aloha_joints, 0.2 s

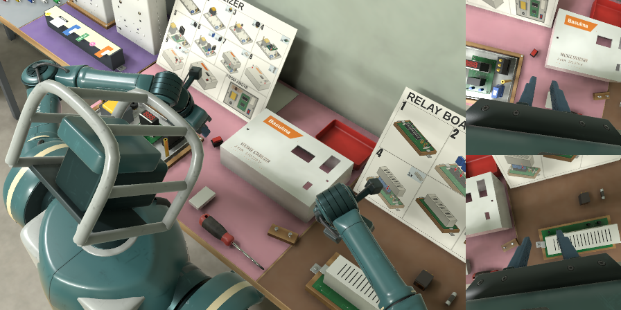R joints 86 60 -79 127 -110 87 66, 446 -221 172, 42 0 -91, 1 -100 0, 51. L joints 82 59 -74 126 -111 90 65, 448 218 178, 42 -1 -91, 0 -100 1, 29. Torso joints 317. Base. Camera -223 -495 1214, 48 44 -76, 67 -74 0
[1.432, 1.025, -1.286, 2.205, -1.930, 1.562, 1.141, 0.26, 1.498, 1.039, -1.379, 2.208, -1.921, 1.523, 1.145, 0.46, 0.317, 0.000, 0.000, 0.000]

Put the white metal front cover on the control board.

[1.432, 1.025, -1.286, 2.205, -1.930, 1.562, 1.141, 0.26, 1.498, 1.039, -1.379, 2.208, -1.921, 1.523, 1.145, 0.46, 0.317, 0.000, -0.027, -0.001]
